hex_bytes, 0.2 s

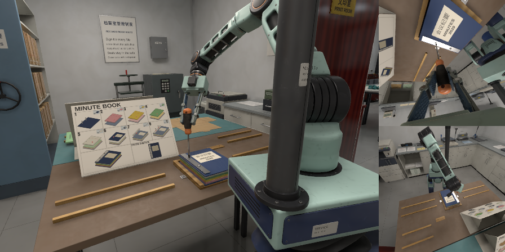R -10 196 814, -21 78 -59, 93 -2 -36, 31. Base. Camera 411, -1 27 96, 100 3 0

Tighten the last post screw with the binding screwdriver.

80581380D91B7F2964FF1800800800
